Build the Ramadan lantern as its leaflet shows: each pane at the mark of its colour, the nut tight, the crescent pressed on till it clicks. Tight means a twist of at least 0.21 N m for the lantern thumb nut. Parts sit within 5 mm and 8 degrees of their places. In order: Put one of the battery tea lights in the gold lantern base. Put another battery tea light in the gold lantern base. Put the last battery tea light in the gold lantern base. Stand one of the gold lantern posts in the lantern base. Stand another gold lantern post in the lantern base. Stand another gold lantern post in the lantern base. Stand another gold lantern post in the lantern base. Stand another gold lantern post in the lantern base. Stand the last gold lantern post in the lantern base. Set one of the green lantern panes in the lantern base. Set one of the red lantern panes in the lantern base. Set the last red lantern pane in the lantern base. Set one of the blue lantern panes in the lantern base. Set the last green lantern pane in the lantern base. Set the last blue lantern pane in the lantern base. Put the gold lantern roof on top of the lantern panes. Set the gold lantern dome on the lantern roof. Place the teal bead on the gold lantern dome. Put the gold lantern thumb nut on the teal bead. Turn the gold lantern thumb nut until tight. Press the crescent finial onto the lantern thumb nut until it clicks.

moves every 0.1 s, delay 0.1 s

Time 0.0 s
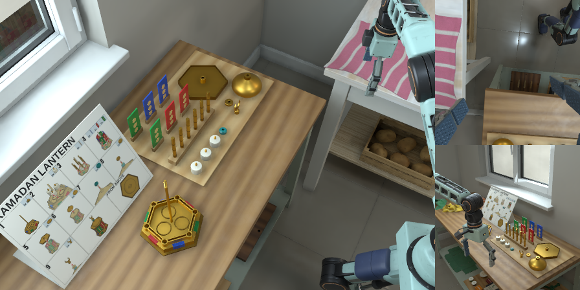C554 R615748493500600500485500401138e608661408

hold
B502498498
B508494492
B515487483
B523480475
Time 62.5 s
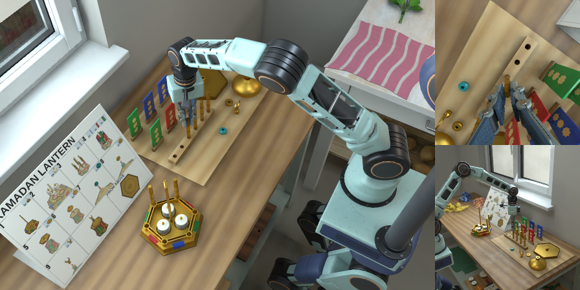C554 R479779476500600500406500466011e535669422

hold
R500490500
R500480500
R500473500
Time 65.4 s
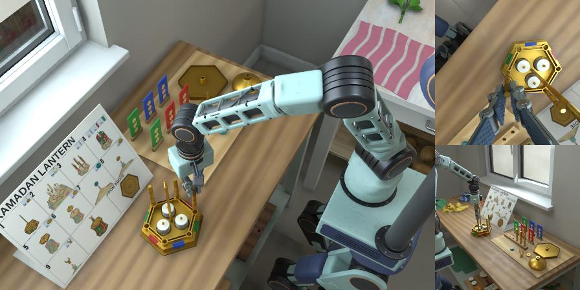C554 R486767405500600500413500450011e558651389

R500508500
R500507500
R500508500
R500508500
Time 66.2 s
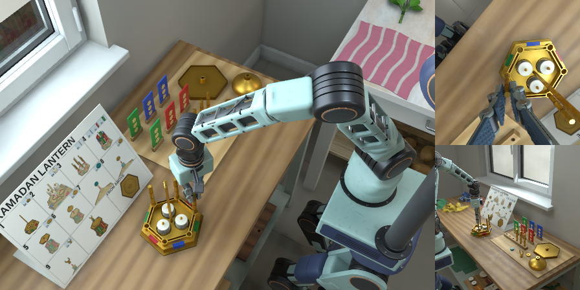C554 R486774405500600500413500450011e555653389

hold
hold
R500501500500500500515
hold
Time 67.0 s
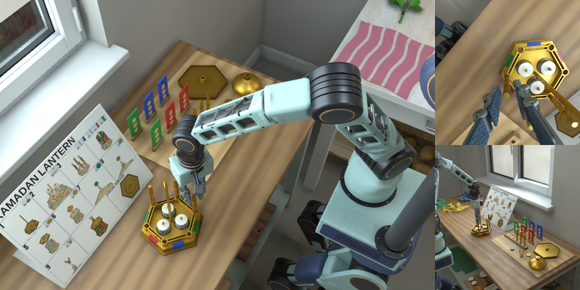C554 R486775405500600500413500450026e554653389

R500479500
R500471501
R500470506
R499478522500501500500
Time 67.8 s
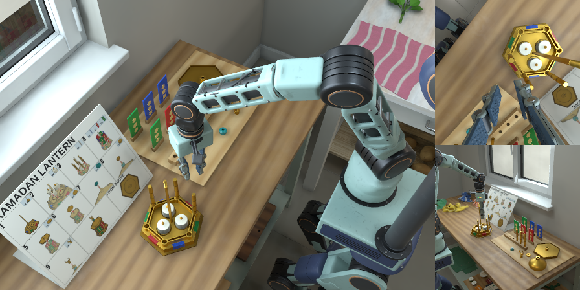C554 R486761420500600500412500453029e559649396

R499505554500504500500e484509516
R498505555500503500500e482511517
R498505554501503500500
R499505554501504501500
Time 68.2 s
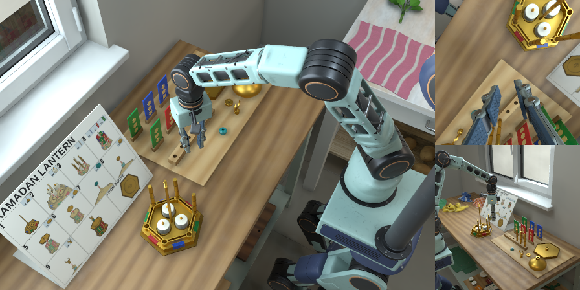C554 R485763446500600500409500458029e549654406

R499505553500503501500
R499505555500503500500
R498506553501503500500
R499508548501503501500
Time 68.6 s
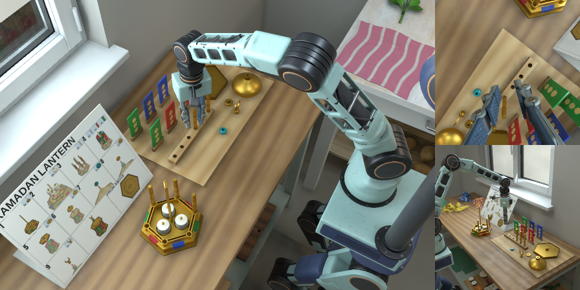C554 R484765470501600499407500463029e542661418

R499509540501503501500
R499510527
R500510513
R500506504
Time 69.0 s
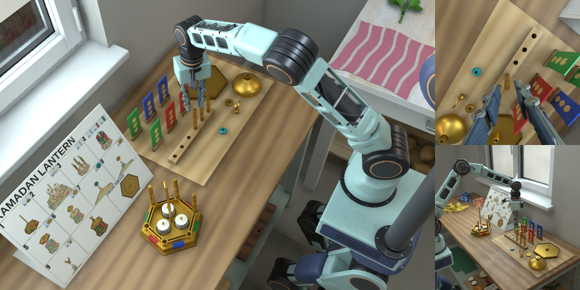C554 R484769485500600500406500466029e538666426

hold
R500500500500501500500
hold
R500500500
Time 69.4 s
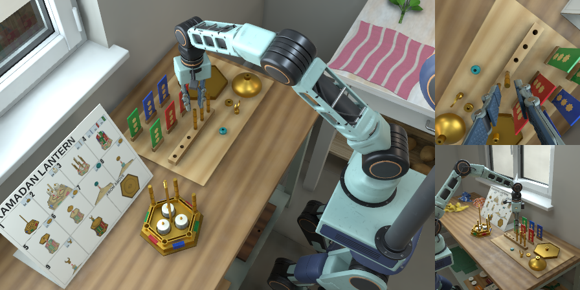C554 R484770485500600500406500466029e538666426

R500501499
R500509499
R500518500
R500522500e492509500
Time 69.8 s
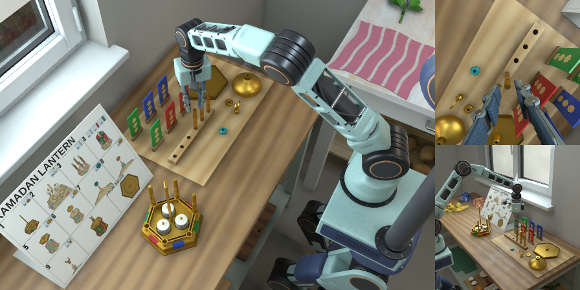C554 R484772485500600500406500466029e538667426

R500520501
R500511500
hold
hold
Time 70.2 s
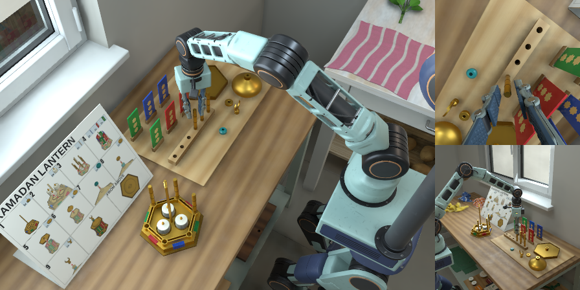C554 R484779485500600500406500466029e535670427

R500500500500500500471
hold
hold
hold
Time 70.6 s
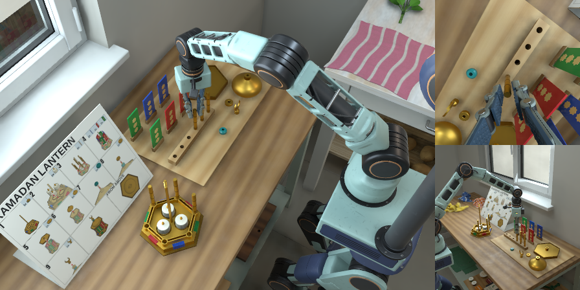C554 R484779485500600500406500466012e535670426

hold
hold
hold
hold
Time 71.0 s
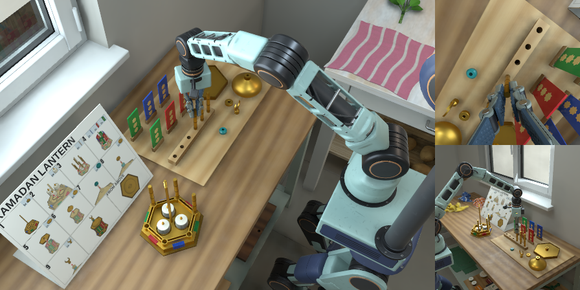C554 R484779485500600500406500466011e535670427

R500488500
R500477500
R500471497
R499472493500499500500
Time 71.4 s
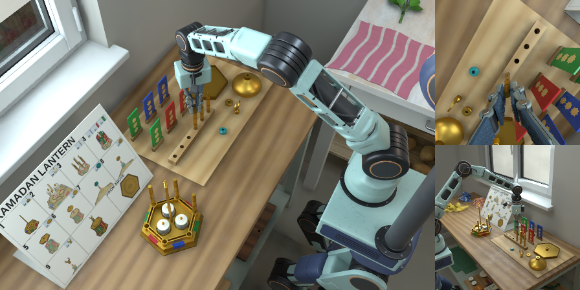C554 R484773485500600500406500466011e536668426

R499471482500498500500
R497469470500497500500
R492472459
R486477453500498499500
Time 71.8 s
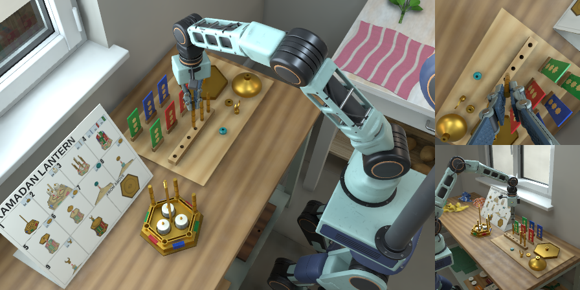C554 R482759473499600500407499463011e544659418

R483480450500497499500
R482482449499497500500e506494475
R482482449499497500500
R481483448
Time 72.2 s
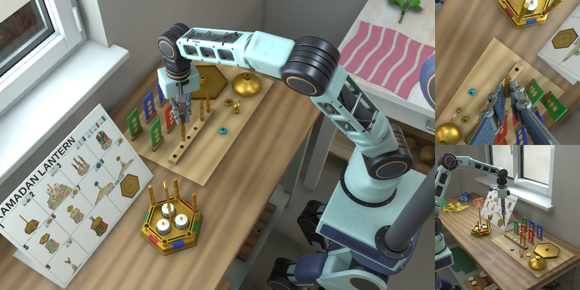C554 R475751451500600500409500459011e546656407

R481483449500498500500
R481482449500497500500
R482482449499497500500
R481483448499497500500
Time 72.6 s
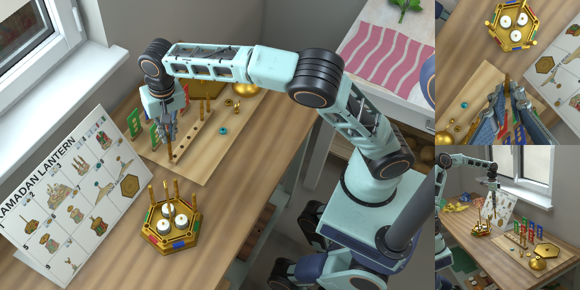C554 R467743429500600501410500456011e547656399

R481485449
R481488448499498500500
R481498449499497500500
R481510453500497500500e488516481
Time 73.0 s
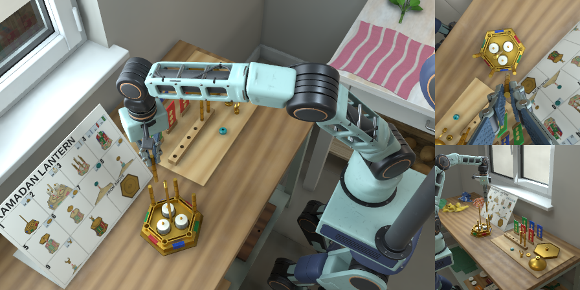C554 R459738407500600500412500453011e544660392

R484529463e487518482
R488544476500499501500e487517487
R492548488499499501500e489515491
R495544494499499501500
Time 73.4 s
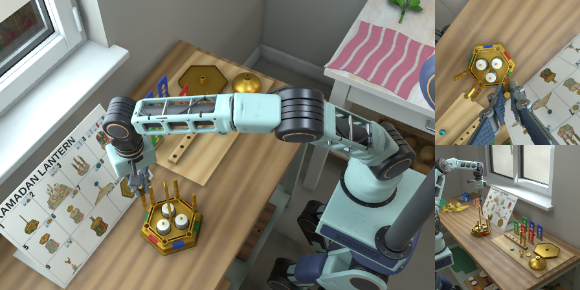C554 R453754395501600501413501451011e538668386

R497532497
R498521499
R499509499
hold
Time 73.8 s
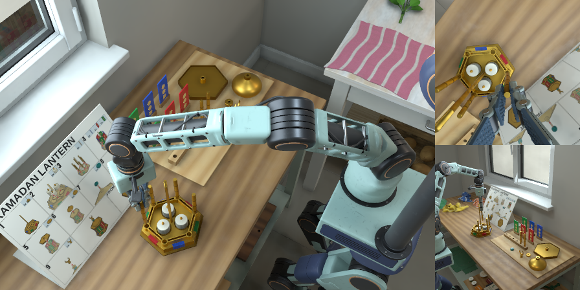C554 R452764394500600500413500450011e536671385

hold
hold
R500505501
R500510501
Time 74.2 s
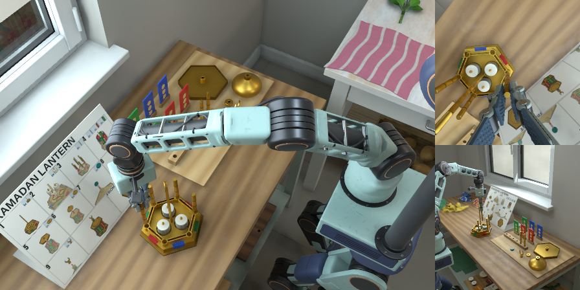C554 R452764394500600500413500450011e536671385

R500512501
R499510501
R499507501
R500506500
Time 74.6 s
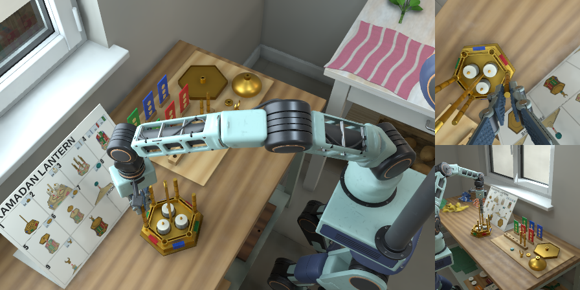C554 R452770394500600500413500450011e535673385

R500507500
R500508500
R500509500
R500508500
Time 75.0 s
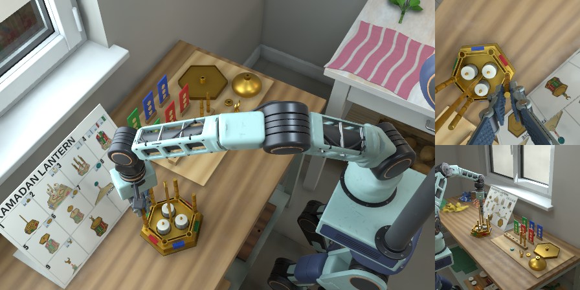C554 R452773394500600500413500450011e534674385

R500506500
R500505500
hold
hold
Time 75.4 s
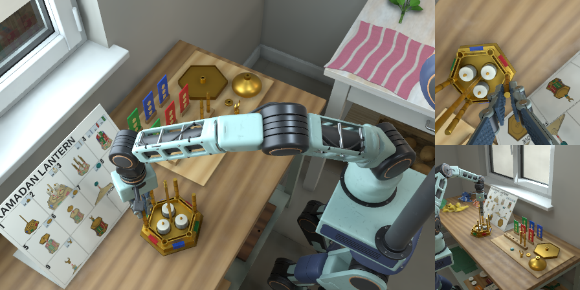C554 R452775394500600500413500450011e533674385

R500502500500500500515
hold
hold
hold
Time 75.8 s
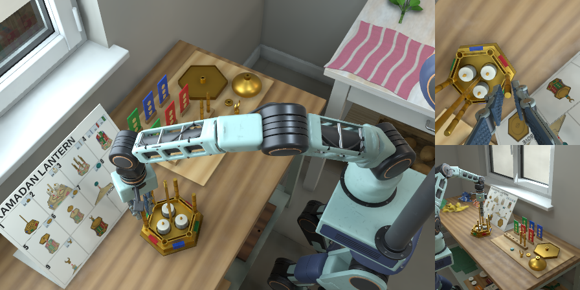C554 R452775394500600500413500451026e533674385

hold
hold
R500494500
R500484500
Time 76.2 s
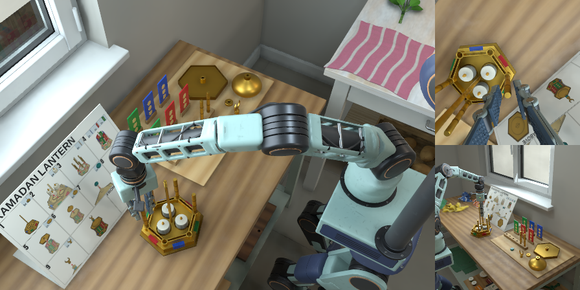C554 R452774394500600500413500450026e534674385

R499477502
R498474505
R501478516500501500503
R508487532
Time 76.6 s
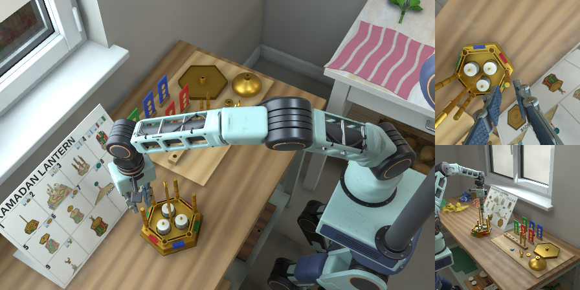C554 R452765396499600500413499451026e535672386

R516495544500502499500
R519499550500503499500e507488516
R520501551500503500500e506489516
R520503551500503500500
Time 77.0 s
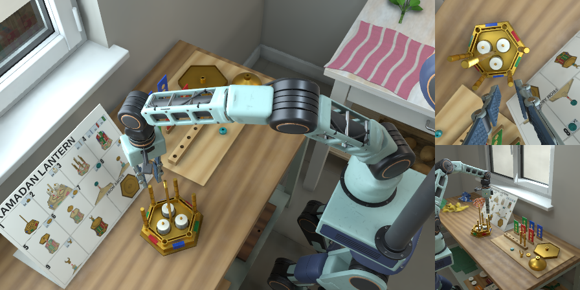C554 R458763415500600500411500454029e538666392

R520503551500503500500
R521503550501503500500
R520502551501503500500
R520502551500503499500
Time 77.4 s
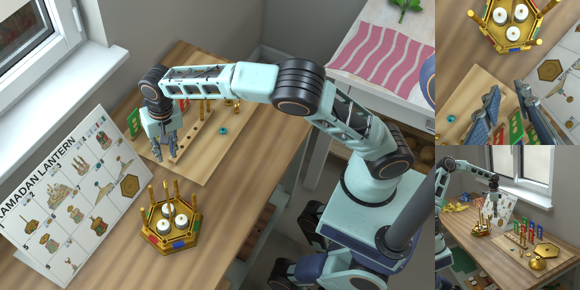C554 R468765439499600500409499458029e541661403

R520503552500503499500
R521503551501503500500
R521503551501503500500e499502520
R521503551500503500500e498504521
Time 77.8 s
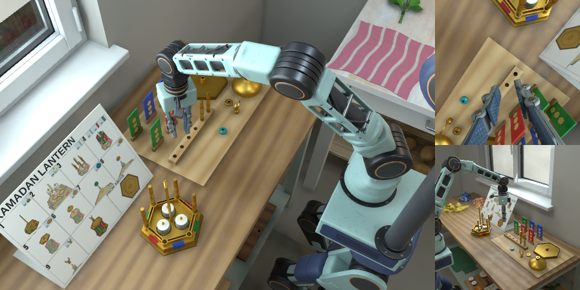C554 R477766461500600500407500462029e541661413

R520504552500503500500
R519504552
R518506549501502500500
R516507544
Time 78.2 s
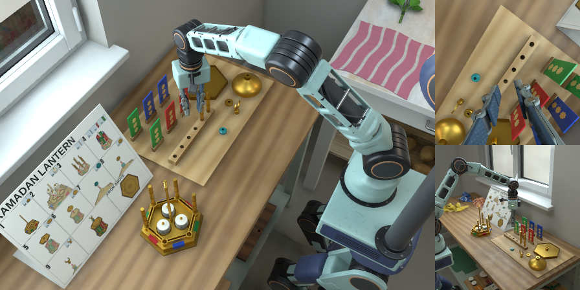C554 R485768484500600500406500465029e540664424

R512506533
R508504523
R504502513
hold
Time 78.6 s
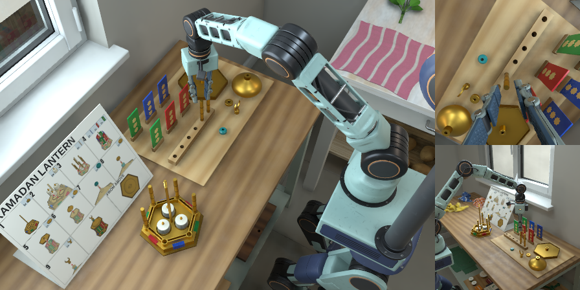C554 R489770494500600500406500466029e539666430

hold
hold
R500510500
R500519500
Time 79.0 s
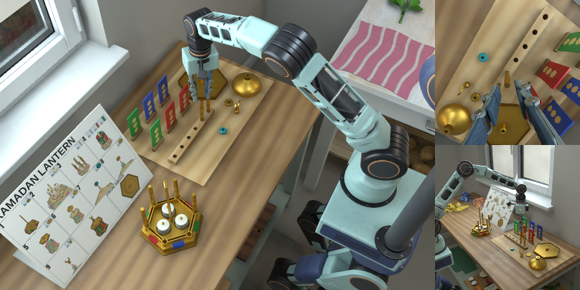C554 R489771495500600500406500466029e539667431

R500523500
R500519500
R501512499
R500504499
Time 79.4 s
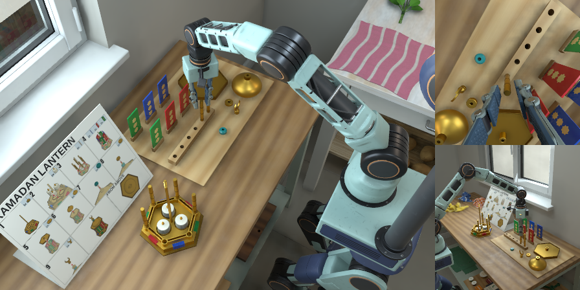C554 R489779495500600500406500466029e537670432

hold
R499499500500500500471
hold
hold
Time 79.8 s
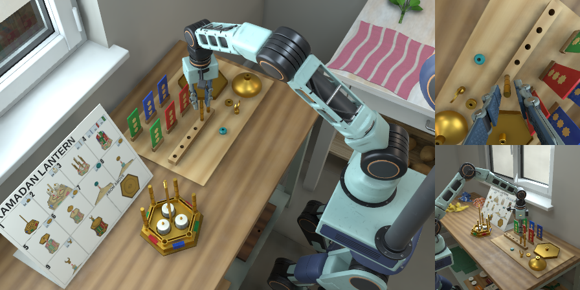C554 R489779494500600500406500466020e537670433

hold
hold
hold
hold
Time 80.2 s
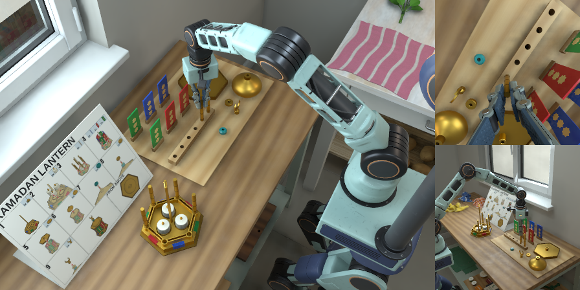C554 R489779494500600500406500466011e537670433

hold
R500489500
R500478499
R500472497
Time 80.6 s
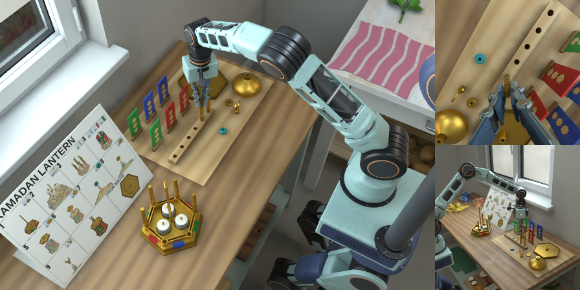C554 R489776494500600500406500466011e537670432

R499475492
R499482479500499500500e506488482
R500488463500497500500
R502492451500496499500
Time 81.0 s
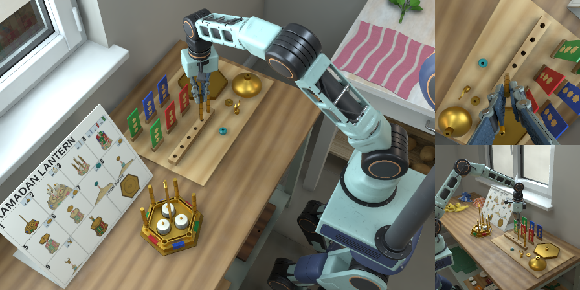C554 R489767485499600500407499464011e542662424

R505494445500495499500
R507496444499494500500
R508496444499494500500
R508496443499494499500
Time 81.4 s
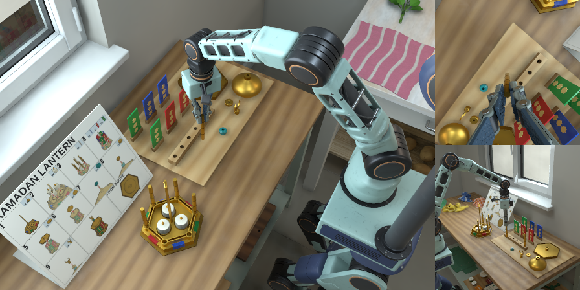C554 R491765461499600501410499456011e551653412

R507496443500494499500
R507496443499494499500
R508496443499494499500
R507497444499494499500
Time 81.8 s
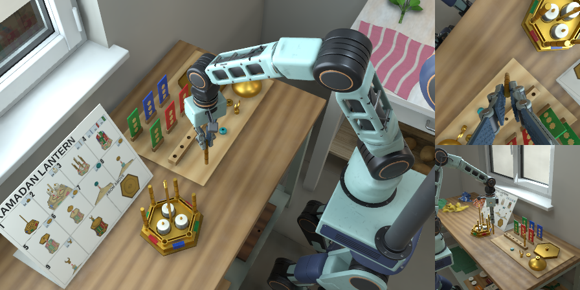C554 R495763440500600501414500449011e559648405

R506497443500494500500
R502498443499494500500
R496499444499495500500e506499482
R488501446499495499500
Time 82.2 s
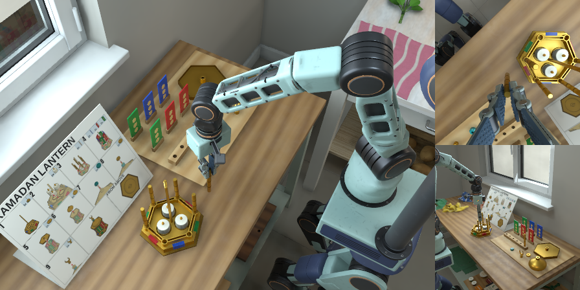C554 R496762412499600500419500441011e567644396

R481502447500495499500
R477504455500496500500
R475505463499497501500
R479504474
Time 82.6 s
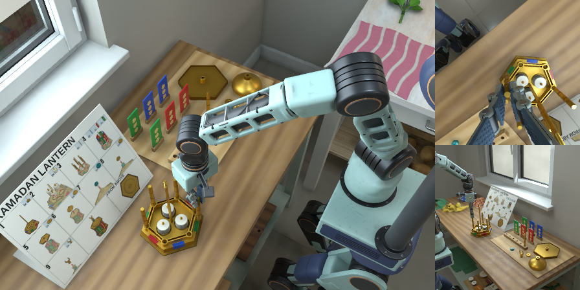C554 R487764392500600501423501436011e561649388

R486503485
R493501492
hold
hold
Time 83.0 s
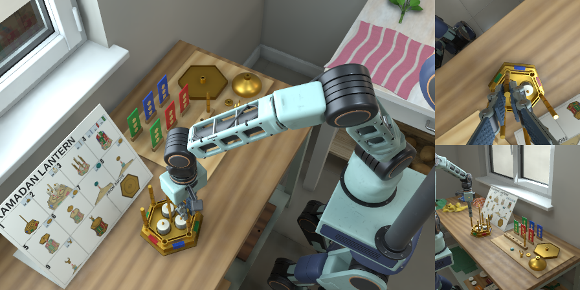C554 R483764388500600500423500436011e559651386

hold
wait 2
R499505500
R499510500
R499512500
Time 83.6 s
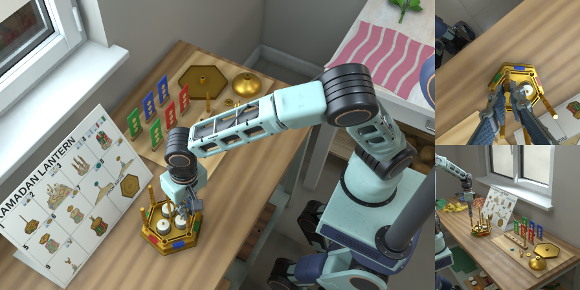C554 R483766388500600500423500436011e558652386

R500510500
R500508500
R500507500
R500507500
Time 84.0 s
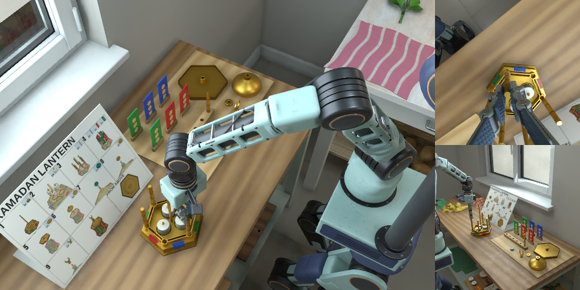C554 R482770388500600500423500436011e556653385

R500508500
R500509500
R500508500
R500506500
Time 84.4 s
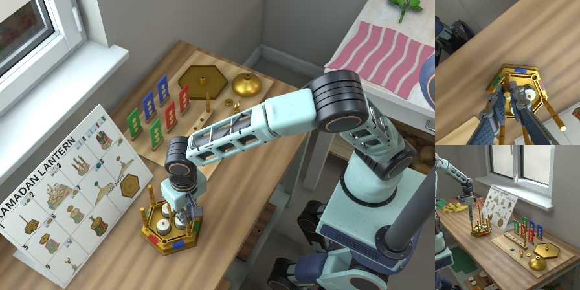C554 R482774388500600500423500436011e554654385

R500504500
R500502500
R500501500
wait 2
R500501500500500500515
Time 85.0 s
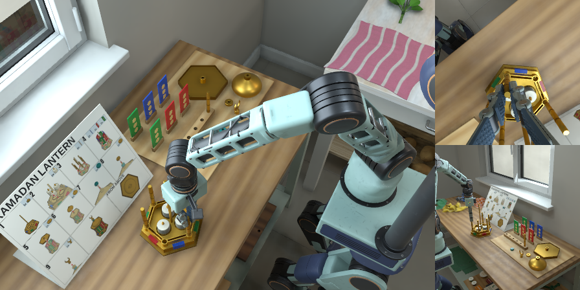C554 R483775388500600500423500436011e554655384

hold
hold
hold
R500500500
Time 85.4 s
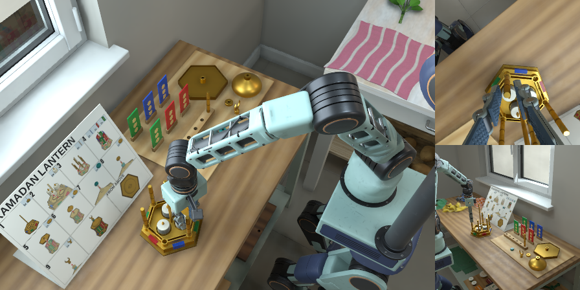C554 R483775388500600500423500436026e554655384

hold
R500494500
R500484500
R500474501500499500500
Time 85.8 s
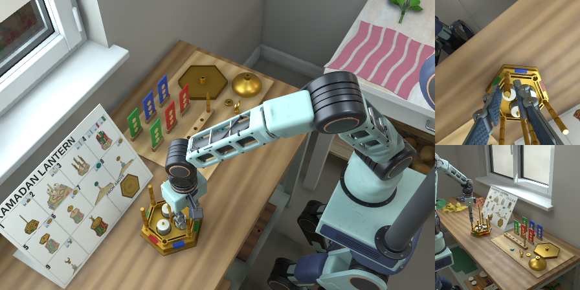C554 R482773388500600500423500436026e554654384

R500470502
R501473512500498500500
R504482530500496499500e507493511
R505491546500495499503
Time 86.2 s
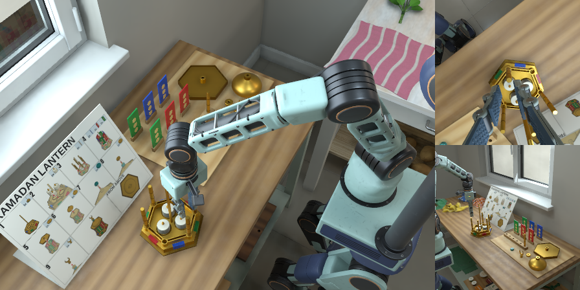C554 R483761394500600500425500433026e560650389

R505497553500494500500
R505501555500493500500
R506503555500493500500
R506504554500493500500
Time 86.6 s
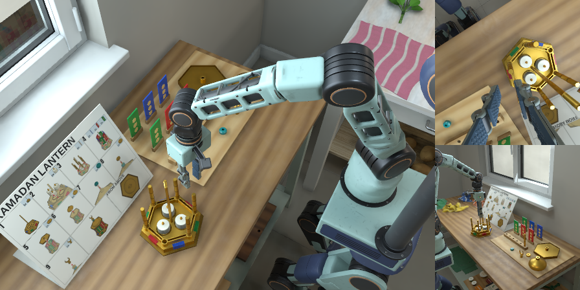C554 R485761417500600499432499426029e559648398

R506503554501493500500
R505503555501493500500
R505503554501493500500
R506504554501493500500
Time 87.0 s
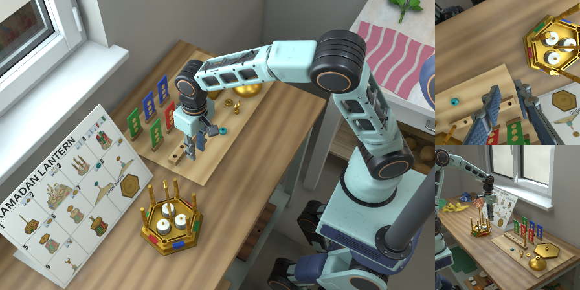C554 R488762441500600500441500420029e556649407

R506503554501493500500e488508520
R505503555500493500500e488509521
R506504554500493500500
R506504555501493500500
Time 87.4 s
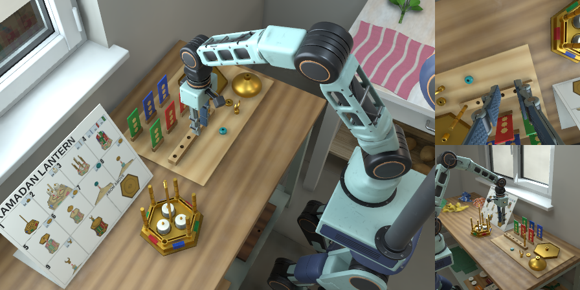C554 R490764464500600499450499414029e551653417

R506503555501493500500
R506504554501493500500
R506505554501493501500
R505506551500494501500
